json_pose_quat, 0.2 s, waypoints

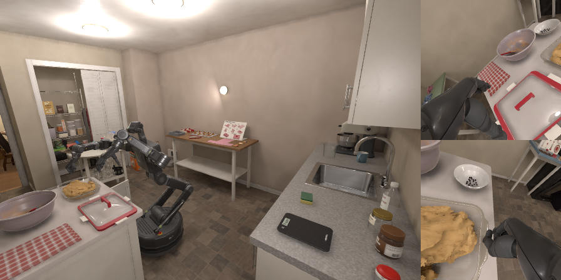R 599 -261 95, -19 27 -94, 92 -28 -26, 0, tips 34 65 102, 20 42 63, 5 40 64, -10 38 59, -22 37 55. L 459 401 318, 0 0 -100, -100 0 0, 96, tips 15 12 123, 21 -106 124, 4 -106 125, -13 -107 122, -28 -104 102. Base. Camera 712 1637 763, -65 -71 -25, -73 68 -2
{"right": {"position": [0.599, -0.261, 0.095], "rotation": [0.169, -0.800, -0.576, -0.004], "gripper": 0.000, "thumb": [0.034, 0.065, 0.102], "index": [0.020, 0.042, 0.063], "middle": [0.005, 0.040, 0.064], "ring": [-0.010, 0.038, 0.059], "little": [-0.022, 0.037, 0.055]}, "left": {"position": [0.459, 0.401, 0.318], "rotation": [0.001, 0.707, -0.707, 0.000], "gripper": 0.096, "thumb": [0.015, 0.012, 0.123], "index": [0.021, -0.106, 0.124], "middle": [0.004, -0.106, 0.125], "ring": [-0.013, -0.107, 0.122], "little": [-0.028, -0.104, 0.102]}, "base": [0.000, 0.000, 0.000]}

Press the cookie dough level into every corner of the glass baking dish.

{"right": {"position": [0.605, -0.248, 0.094], "rotation": [0.165, -0.851, -0.498, -0.022], "index": [0.021, 0.042, 0.063], "little": [-0.022, 0.037, 0.054]}}
